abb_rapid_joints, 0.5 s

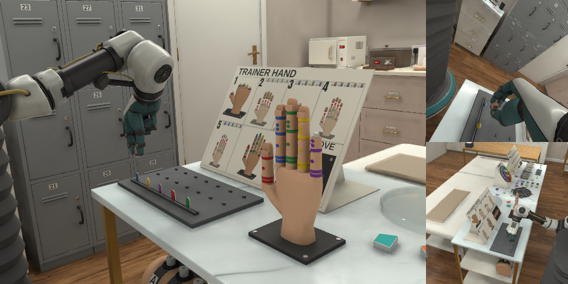R joints 8 14 103 51 -98 -66, 398 -199 102, -1 0 -100, 19 98 0, 7, tips 14 36 124, 25 58 126, 6 59 124, -10 43 56, -22 41 51. Torso joints 453. Base. Camera -3 -1021 331, 58 78 -24, 79 -61 -5
MoveAbsJ [7.9,14.4,103.2,51.3,-98.3,-66.0], vmax, fine, tool0;
g_MoveTo 7.2;
Set_thumb [14.2,36.3,124.0];
Set_index [24.8,58.4,125.6];
Set_middle [6.2,58.5,124.5];
Set_ring [-10.0,43.3,55.9];
Set_little [-21.8,41.4,51.0];
Set_torso [452.9];
Set_base [0.0,0.0,0.0];

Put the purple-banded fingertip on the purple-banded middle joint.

MoveAbsJ [9.2,35.0,103.8,65.7,-84.3,-45.2], vmax, fine, tool0;
g_MoveTo 0.0;
Set_thumb [15.5,49.8,119.3];
Set_index [22.4,50.4,122.7];
Set_middle [6.0,53.1,122.4];
Set_ring [-10.3,42.7,56.1];
Set_little [-21.4,41.4,51.0];
